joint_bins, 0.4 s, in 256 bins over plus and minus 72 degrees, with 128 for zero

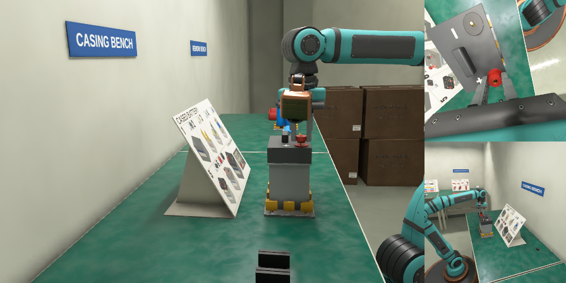R joints -26 -24 111 0 93 -60, 369 149 202, 0 0 -100, -100 8 0, 27. Camera 350 1092 403, 25 -94 -22, -97 -25 -4

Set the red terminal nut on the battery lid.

128 128 128 128 128 138 1
